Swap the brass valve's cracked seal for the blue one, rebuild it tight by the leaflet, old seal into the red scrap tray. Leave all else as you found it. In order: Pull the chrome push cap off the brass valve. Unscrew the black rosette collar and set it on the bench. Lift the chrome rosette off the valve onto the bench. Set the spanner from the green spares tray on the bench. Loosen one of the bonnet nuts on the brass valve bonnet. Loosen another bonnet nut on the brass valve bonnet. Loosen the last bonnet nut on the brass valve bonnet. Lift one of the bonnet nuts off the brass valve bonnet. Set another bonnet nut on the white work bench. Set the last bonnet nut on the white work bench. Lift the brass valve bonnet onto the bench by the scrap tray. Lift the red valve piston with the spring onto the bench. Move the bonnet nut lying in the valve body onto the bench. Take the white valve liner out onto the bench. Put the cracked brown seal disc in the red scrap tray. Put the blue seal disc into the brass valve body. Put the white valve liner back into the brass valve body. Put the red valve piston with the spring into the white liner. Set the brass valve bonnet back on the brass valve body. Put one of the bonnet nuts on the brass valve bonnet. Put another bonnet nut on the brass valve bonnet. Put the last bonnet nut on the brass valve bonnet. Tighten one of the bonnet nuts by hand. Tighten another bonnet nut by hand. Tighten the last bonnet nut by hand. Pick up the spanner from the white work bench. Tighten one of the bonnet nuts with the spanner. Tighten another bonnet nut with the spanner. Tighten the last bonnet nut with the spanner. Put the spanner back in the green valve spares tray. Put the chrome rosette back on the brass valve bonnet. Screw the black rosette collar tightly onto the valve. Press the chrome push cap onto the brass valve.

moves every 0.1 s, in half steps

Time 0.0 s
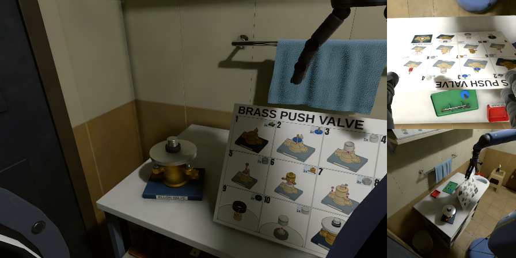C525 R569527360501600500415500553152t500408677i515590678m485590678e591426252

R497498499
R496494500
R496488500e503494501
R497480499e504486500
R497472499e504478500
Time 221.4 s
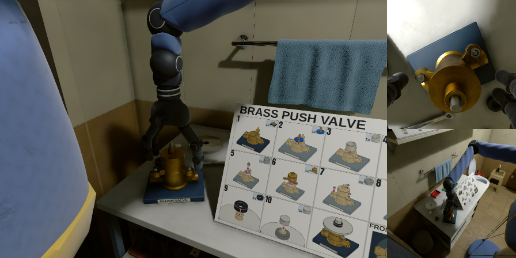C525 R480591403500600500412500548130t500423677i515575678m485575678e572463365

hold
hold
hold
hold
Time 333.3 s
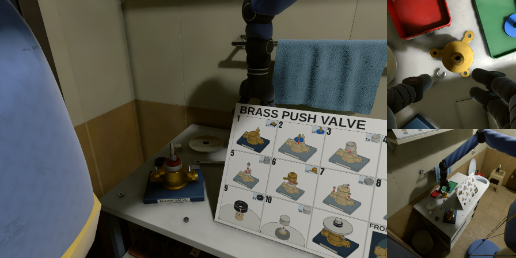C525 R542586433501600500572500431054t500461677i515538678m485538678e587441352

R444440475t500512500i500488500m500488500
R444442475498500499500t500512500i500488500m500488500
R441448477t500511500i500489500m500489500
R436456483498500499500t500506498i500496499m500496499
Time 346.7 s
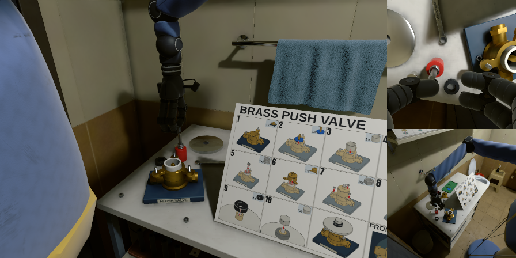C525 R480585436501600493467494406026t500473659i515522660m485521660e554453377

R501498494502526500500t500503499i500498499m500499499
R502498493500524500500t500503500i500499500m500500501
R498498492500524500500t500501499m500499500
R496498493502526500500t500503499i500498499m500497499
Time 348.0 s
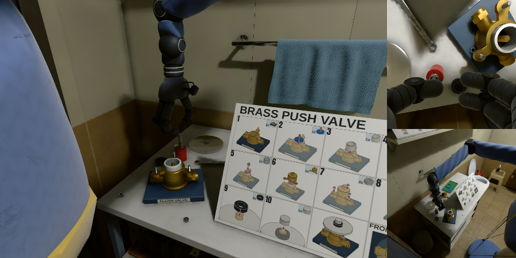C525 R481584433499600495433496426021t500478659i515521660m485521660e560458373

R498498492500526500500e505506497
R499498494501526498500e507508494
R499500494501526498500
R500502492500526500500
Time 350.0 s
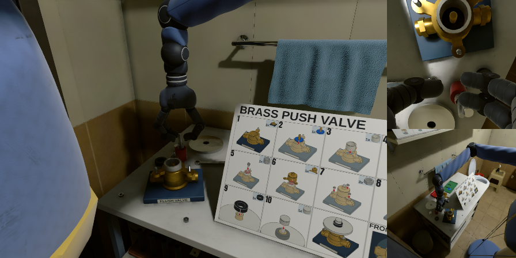C525 R484589427500600500403500526021t500478659i515521660m485521660e567466368

R498504492500522498500
R497500495500512500500
R498498499
hold
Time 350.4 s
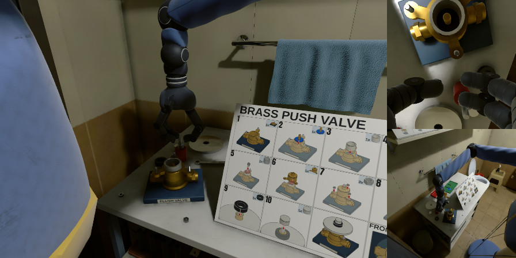C525 R484590426500600500406500533021t500478659i515521660m485521660e567468368

R498498499
R498500499
R498510499
R497522497
R497538497500502500500e492522502
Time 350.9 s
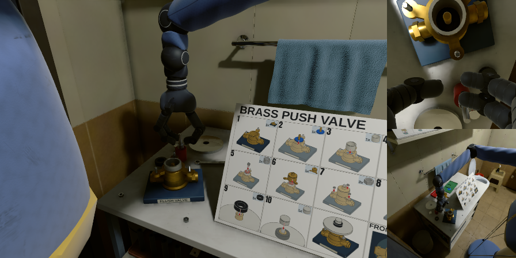C525 R484592426500600500406500533021t500478659i515521660m485521660e567470368

R500548498
R500552498
R499552496
R499548494
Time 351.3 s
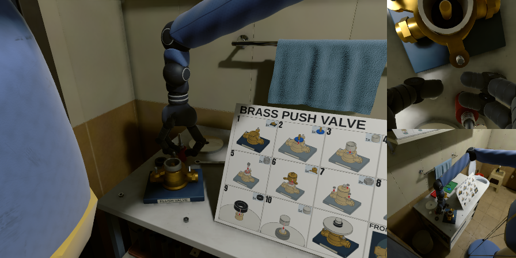C525 R484604426500600499406500534021t500478659i515521660m485521660e565476368

R496542491
R494522485
R490506478
R488498476e505500497
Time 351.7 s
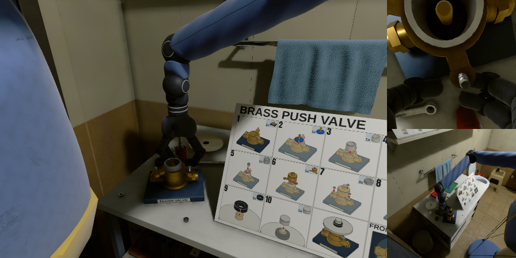C525 R483610423500600500406500534021t500478659i515521660m485521660e565481367

R487498474
R490498478
R493498479
R493498487
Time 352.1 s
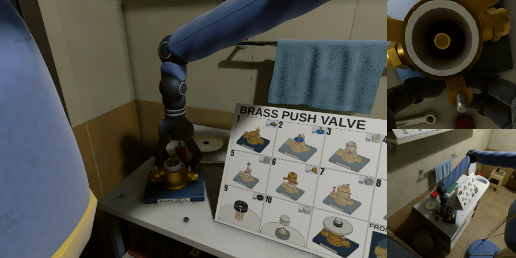C525 R482610418500600500406500534021t500478659i515521660m485521660e566481366

hold
hold
hold
R498502499
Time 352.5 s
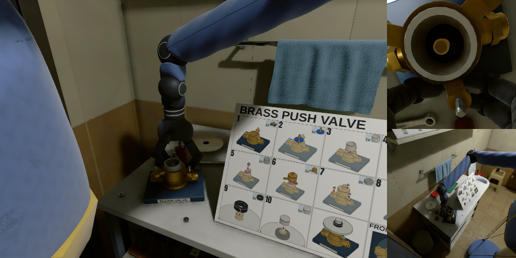C525 R481610418499600500406500534021t500478659i515521660m485521660e566481366

R498508499
R498510499
R498510500
hold
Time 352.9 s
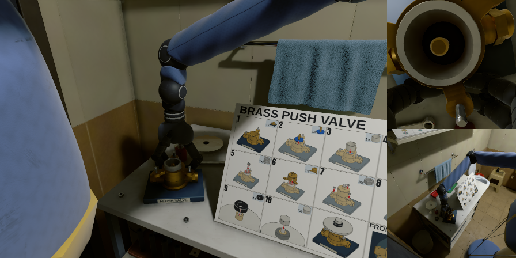C525 R481613418500600500406500534020t500478658i515521660m485521660e565482366

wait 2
Rt500505500i500495500m500495500
hold
Ri500495500m500495500
Rt500503500i500495500m500495500
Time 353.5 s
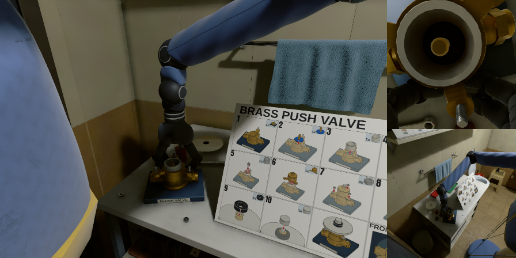C525 R481613418500600500406500534012t500482658i515516660m485516660e565482366

Rt500503500i500495500m500495500
Rt500503500i500495500m500494499
Rt500504500i500495500m500494499
Rt500499500i500500499m500493499
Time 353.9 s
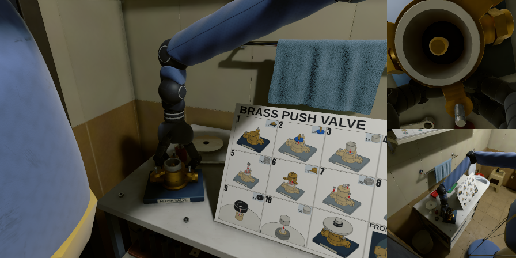C525 R481613418500600500406500534007t500484659i515512661m485514661e565482366

R499500496i500500499
Rt500502499i500498499m500497498
Rt500504498i500496499m500496497
hold
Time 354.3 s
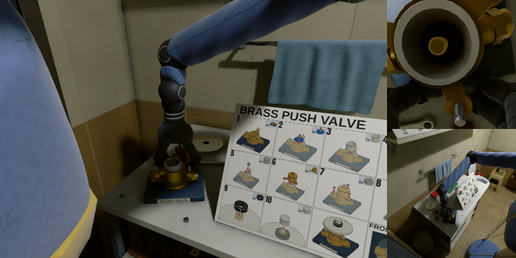C525 R481613418499600500406499534006t500484659i515512660m485513662e565482366

Rt500504498
Rm500495497
hold
Ri500495498
R499498496
R499496496
R499490496
R500484498
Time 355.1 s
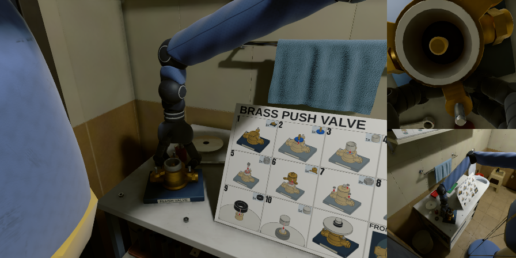C525 R481612418499600500406500534006t500484659i515512661m485513662e566482366

R501484504
R504488516t500502499i500496498m500500499
R506494523m500501500
R507496527
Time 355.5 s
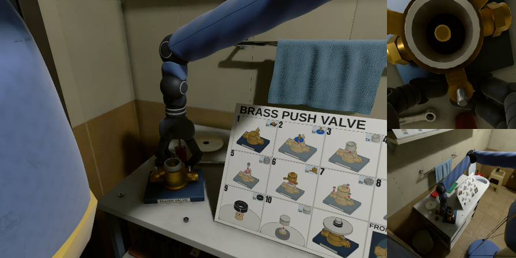C525 R482610421499600500406500534004t500484659i515512661m485509659e565481366

R508496525
R507494521e495492505
R503496514
R499496506
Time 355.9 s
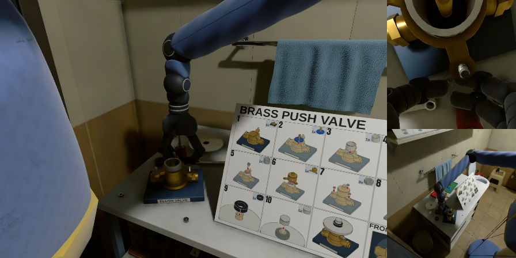C525 R484610426499600500406500534004t500484659i515512661m485509659e564479368

hold
hold
hold
R498484499
R498468499
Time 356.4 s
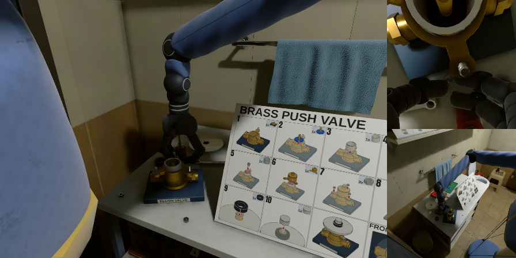C525 R484609426499600500406500534004t500484659i515512661m485509659e565479368

R498446500
R498430500
R491424498500496498500
R480434495500486498500e493458512
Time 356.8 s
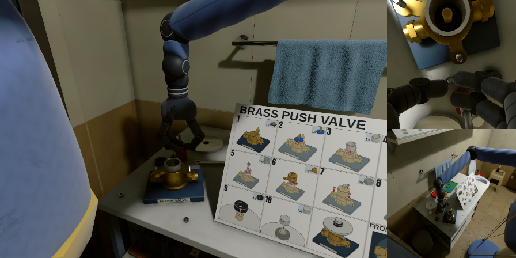C525 R484595426500600500406500533004t500484659i515512661m485509659e567471368

R450458490500458500500i500495497e473466523
R421486482498432500500e449478535
R408498477498420499500i500496498e436484540
R407500475500416500500e433486539
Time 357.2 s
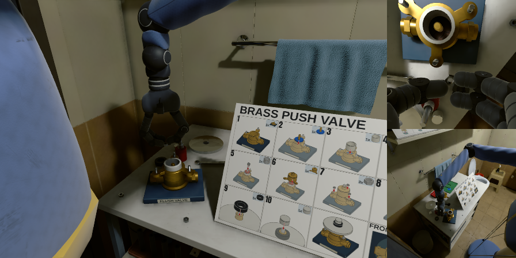C525 R469590422500600500401500489004t500484659i515512660m485509659e557465374

R416514477500414500500e436492534
R429536478500414500500i500495497e437506530
R443556479499416502500t500503499m500499500e442516524
R453568483499418502500
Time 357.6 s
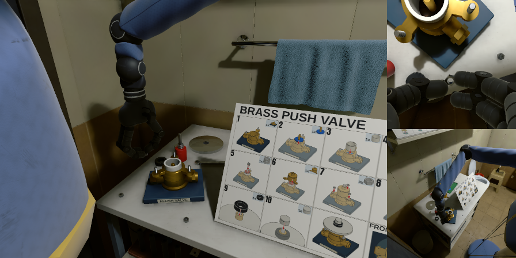C525 R454598418500600499428500431004t500484659i515512660m485509659e543464381

R461570485500422502500t500504498
R468564485502432501500i500494497m500499500
R479552491502458501500
R488542495500480500500
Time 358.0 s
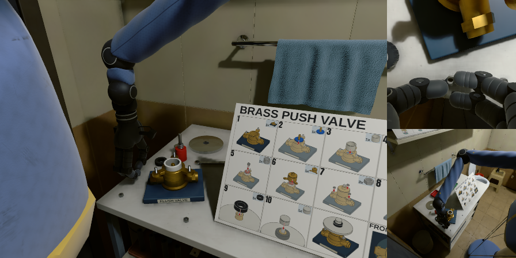C525 R447613415500600500468500405004t500484659i515512660m485508659e534470384

R495530497
R498518499t500503499i500496498
Rt500501499i500499499
R498500499t500499500i500501500m500501500
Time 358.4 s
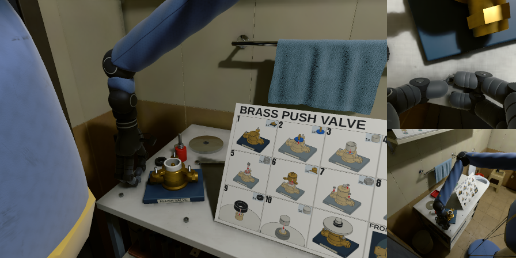C525 R447617415500600499471499404004t500484659i515512660m485508659e533473384

Rt500497500i500502500m500503500
R498500499t500496500i500504500m500504500
Rt500495500i500505500m500505500
Rt500492501i500508500m500510501
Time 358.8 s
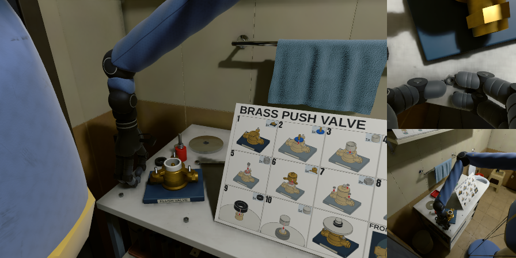C525 R446617415500600500471500404010t500481658i515515660m485512659e533473384

Rt500492501i500508500m500509501
Rt500493501i500507500
Ri500502500
Ri500499500
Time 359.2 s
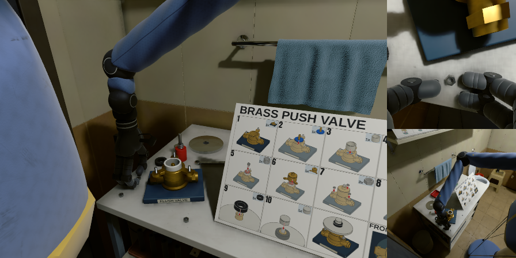C525 R446617415500600500471500404025t500474658i515523660m485520660e533473384

Rt500499501i500498500m500501500
Rt500502501
Rt500504500m500499500
Rt500506498i500498499m500497499
R498496499
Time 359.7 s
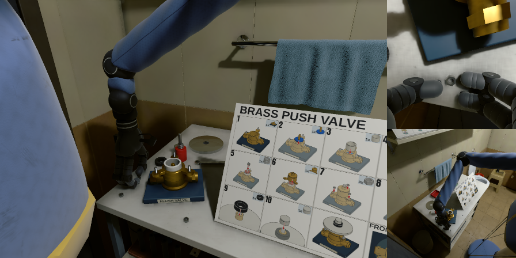C525 R447617415500600500471500404019t500478658i515521660m485519659e533473384

R498480499t500500501i500500501m500501500
R498460499i500501501
R498452499e508466500
R498454500
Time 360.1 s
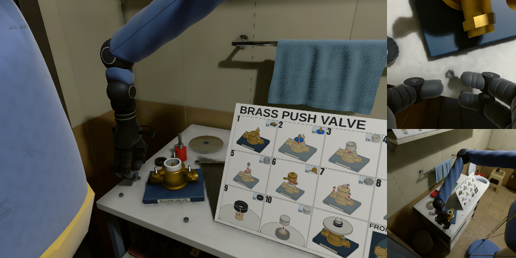C525 R447609415500600500471500404021t500477659i515521660m485520659e534469384

R498470500
R497492497500500500500
hold
R498498500
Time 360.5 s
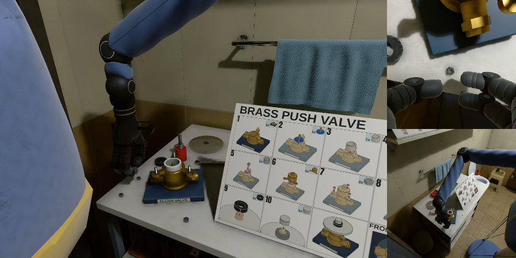C525 R446607415500600500471500404021t500477659i515521660m485520660e535466384

hold
hold
Rt500498502i500503502m500503503
Rt500485512i500517513m500518514
Rt500459521i500542520m500543521
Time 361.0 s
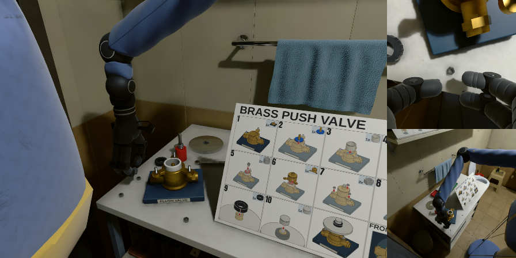C525 R446607415500600500471500404030t500473663i515526665m485526665e535466384

Rt500442515i500556515m500556515
Rt500453505i500549504m500549504
hold
Rt500490498i500513497m500513497
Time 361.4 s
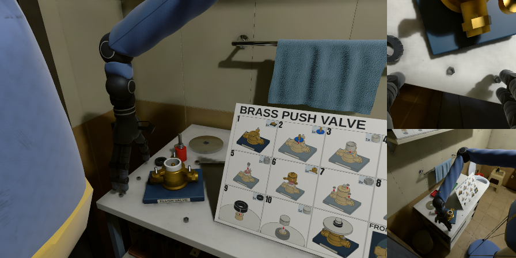C525 R446607415500600500471500404148t500415678i515586679m485586680e535466384

Ri500505499
Rt500497499
Rt500499500
R500496498500498500500t500505499i500495500m500495500
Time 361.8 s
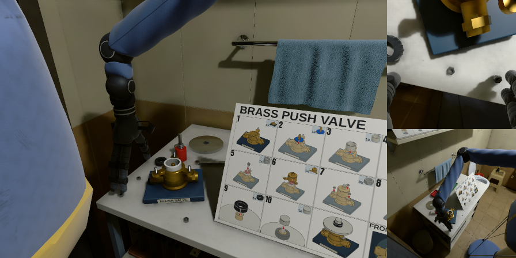C525 R446607415500600500471500404152t500411677i515591678m485590678e535466384

R501490498500496500500t500511499i500488500m500488500
R503482497500494500500t500510499i500489500m500488500
R505478497500492500500t500509499i500489499m500489499
R507476496500490500500t500506500i500489500m500489500
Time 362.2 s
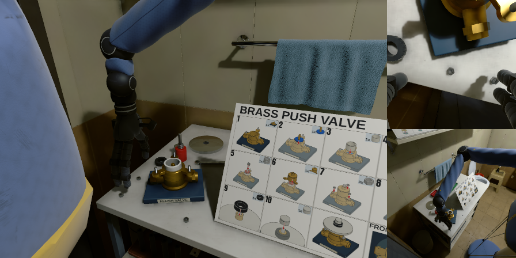C525 R448604415500600500475500403131t500423676i515577678m485576678e536463384

R507474494500490500500t500505500i500489500m500489500
R505474495500490500500t500505500i500488500m500488500
R505474497500490498500t500506500i500489500m500489500
R507474496500490498500t500508500i500489500m500488500
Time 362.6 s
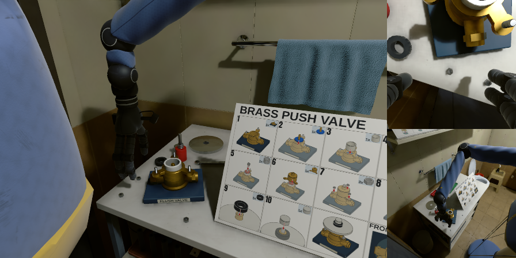C525 R450599414500600500483500401110t500430677i515563678m485562678e538459384

R509472496500490500500t500508500i500488500m500488500
R509470496500490500500t500509500i500488500m500488500
R509470494500488500500t500509500i500488500m500488500
R507470494498488500500t500509500i500488500m500489500e508472498
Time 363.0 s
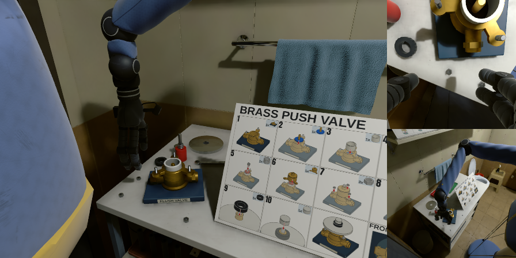C525 R452593413500600501491501400085t500441677i515548678m485548678e541453383

R507470496498490500500t500509500i500495500m500495500
R509470496500490500500t500509500i500495500m500495500
R511472495500488500500t500512500i500497500
R513476493500488498500t500501500i500498500m500498500
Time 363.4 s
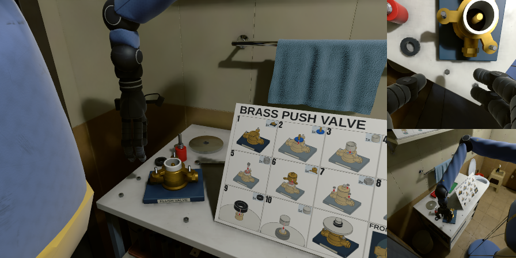C525 R455587412500600500500500400066t500452677i515541678m485540678e544447382

R515480492500488498500t500503499i500495499m500496499
R515482492500488500500t500501500i500499500m500499500
R518486491500490500500t500505500i500498500m500498500
R520490491500490500500i500501500m500501500
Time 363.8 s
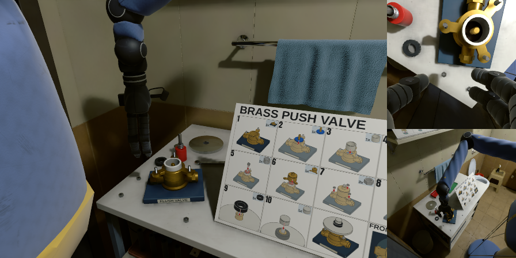C525 R459584411500600500508500400060t500456676i515539678m485538678e547443380

R522492490500488500500t500502500i500499500m500499500
R524494490500488500500t500502500i500501500m500501500
R526496489498488500500m500501500
R526498487498488500500
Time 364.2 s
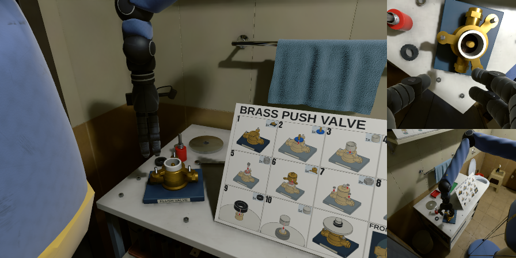C525 R465583409500600500518500402058t500458677i515539678m485539678e553441377

R524500488500490500500e520494489
R524502488500490498500e515490492
R524504490500488498500
R522504490500490500500
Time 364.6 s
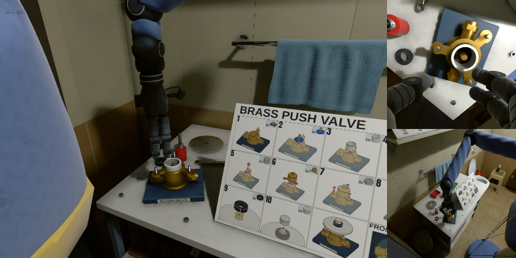C525 R471584407500600500526500403058t500459677i515539678m485539678e556439375

R518506489500492500500
R517504492500492500500
R515504492500492500500
R513504493500494500500
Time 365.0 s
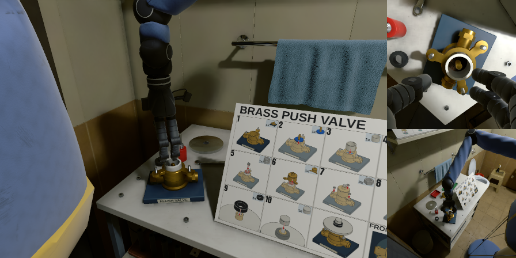C525 R475585405500600500532500405058t500459677i515539678m485539678e560439373

R513504493500494500500
R511502495500494500500
R509502496500494500500
R507502494
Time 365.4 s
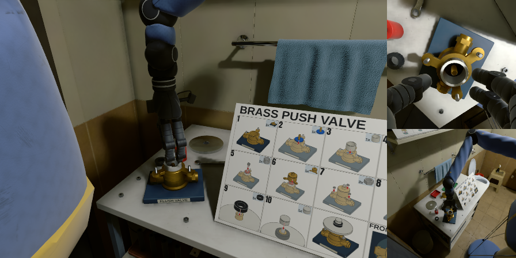C525 R478586404500600500536500407058t500459677i515539678m485539678e562440372

R503500495500498500500
R500498498
hold
hold
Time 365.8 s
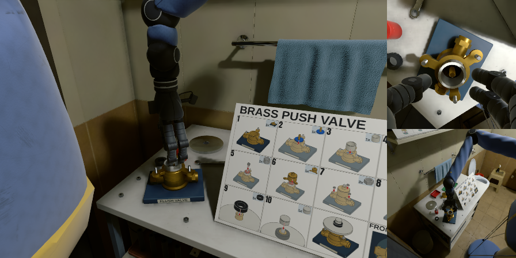C525 R479587404500600500537500407058t500459677i515539678m485539678e563440371

R498510500
R498520500
R498524499
R498520499
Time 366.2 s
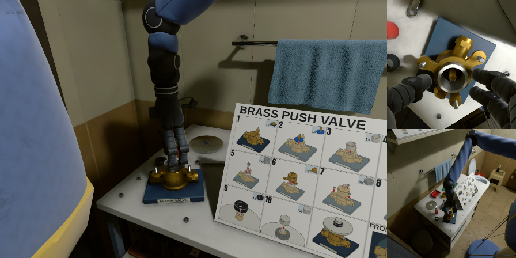C525 R479591404499600499537500407058t500459677i515539678m485539678e562443372

R498518499
R498514499
R498508499
hold
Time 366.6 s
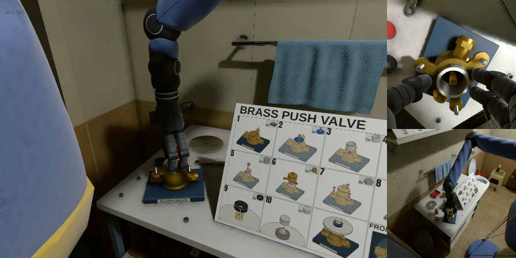C525 R479594404500600499537500407058t500459677i515539678m485539678e562445372

Rt500504500i500496500m500496500
Rt500511500i500489500m500489500
Rt500503500i500498500m500498500
Rt500506498i500494499m500495499
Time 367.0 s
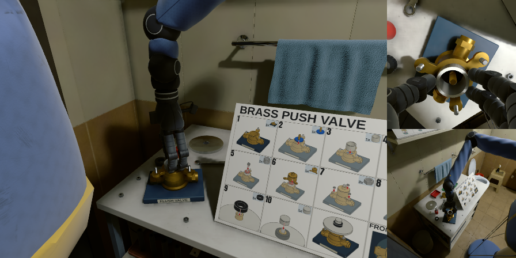C525 R479594404500600499537500407046t500465677i515534678m485533678e562445372

Rt500509497i500492498m500493498
Rt500510498m500491499
Rm500493499
Ri500494499
Rt500509498i500493499
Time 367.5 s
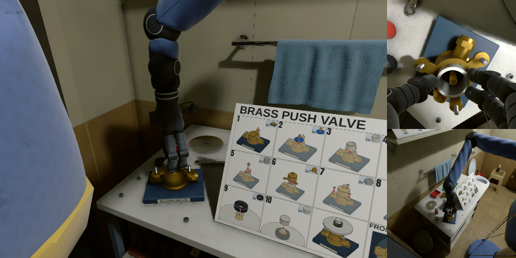C525 R479594404499600500537500407042t500467676i515531677m485531678e562445372

R498496499m500493499
R498494499
R498492499
R498490499
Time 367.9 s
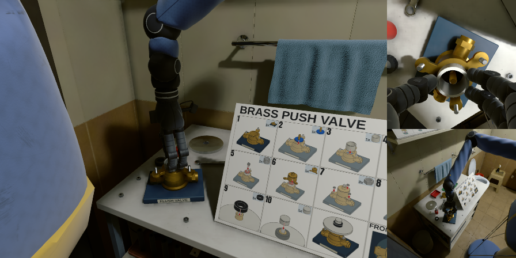C525 R479593404499600500537500407041t500467676i515531678m485531678e562445372

R498482499
R498470499e501476498
R498456499
R496446501
